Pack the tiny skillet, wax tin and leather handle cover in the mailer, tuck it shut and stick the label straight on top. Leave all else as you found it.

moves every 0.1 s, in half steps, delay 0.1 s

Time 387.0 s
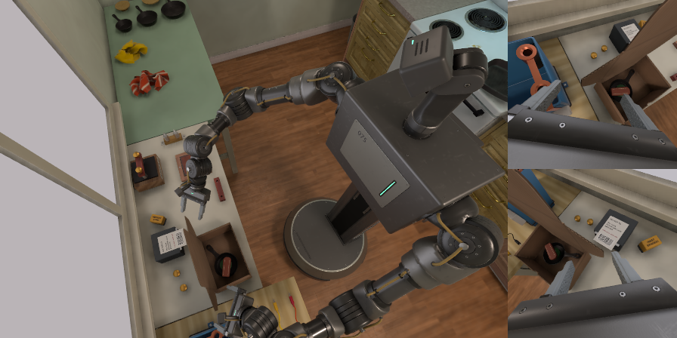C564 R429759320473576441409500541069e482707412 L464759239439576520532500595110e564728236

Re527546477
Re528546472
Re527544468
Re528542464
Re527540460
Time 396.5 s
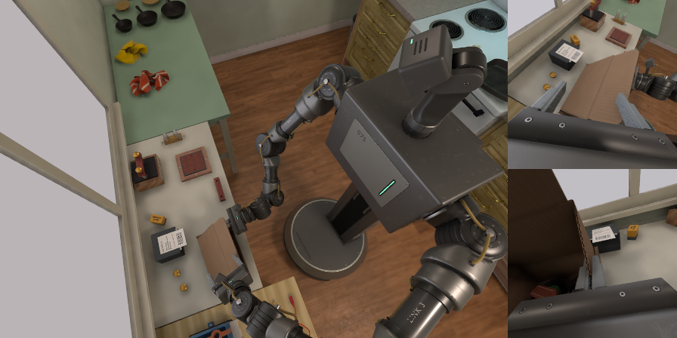C564 R448782310409520463463502593002e510738388 L465745271453566558580503560092e548667208

L518564506502500493500
L509562502502500493500
L500560498502498493500
L495556495502498491500
L487546491501500489500
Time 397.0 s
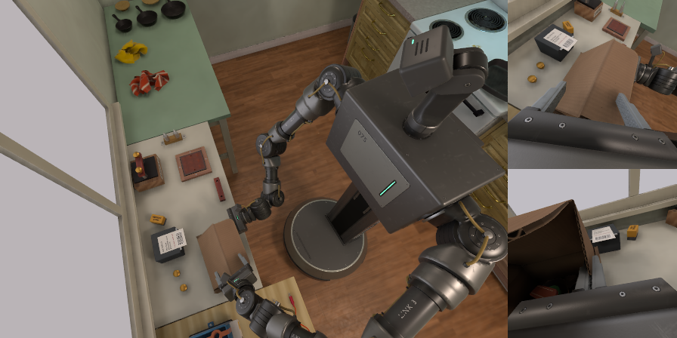C564 R448782310409519463463501593002e511738388 L468759273458567561580496560092e547676212

L483542490503500489500
L481538488505498486500
L481534488504498484500
L482530488506500482500
L485526489506500482500
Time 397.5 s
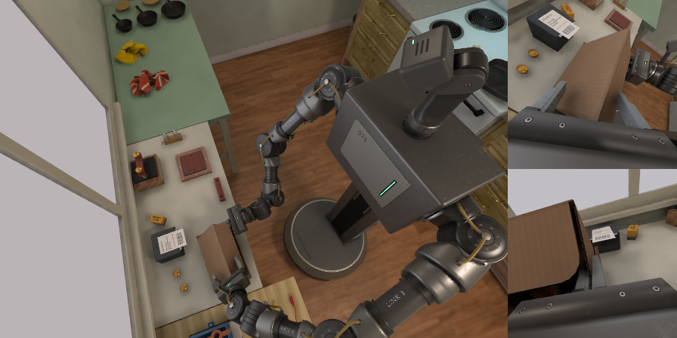C564 R448782310409520463463501593002e510738388 L464768271466568564579483559093e542683221

L487522491506498482500
L492516492505498486500
L494510493500498494500
L497508495498498499500
hold
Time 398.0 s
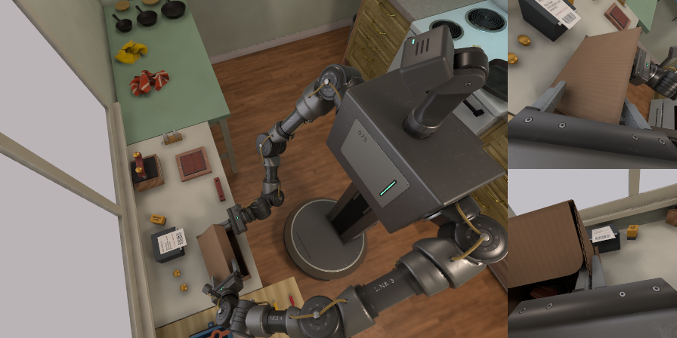C564 R448782310409520463463501593002e510738388 L461772270476568569576469557093e537689231

hold
R500500498500500498511
hold
hold
hold
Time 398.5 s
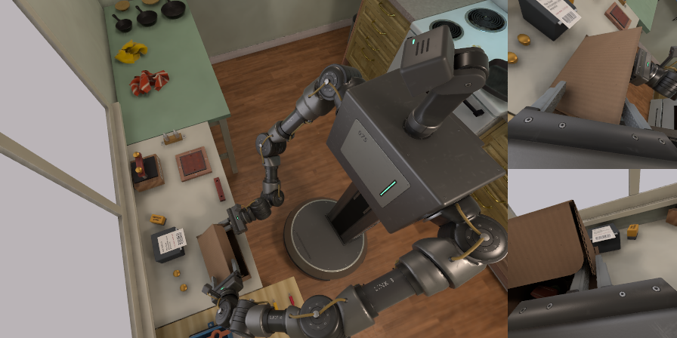C564 R448782309409520463463502593013e510738389 L462772270476569569576469557093e537689232

R510500506
R531500515
R550500525
R557498531498500499500e529518532
R543496539490502492500e531518550 L501508498495500505500
R519498549480504485500e525510566 L507512504493500514500
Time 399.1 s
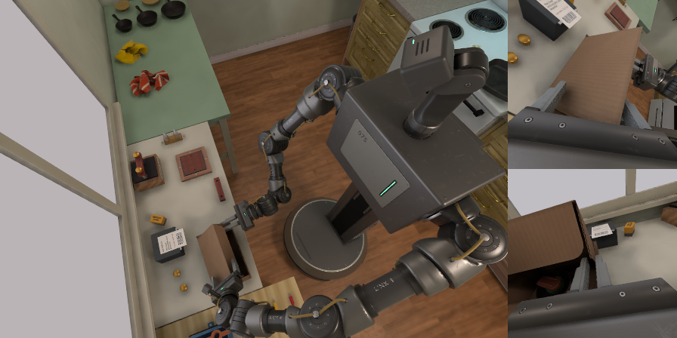C564 R459782315410521463463504593013e515741396 L462772270476569569576469557093e537689231

R500498556470504481500e511498576 L514518507491500521500
R491498556468502479500 L517526508488500526500
R486500543468502479517 L518530508487500528500
R474502521468504479500 L518534508487500528500
R467504500470504479500 L516534506490498525500
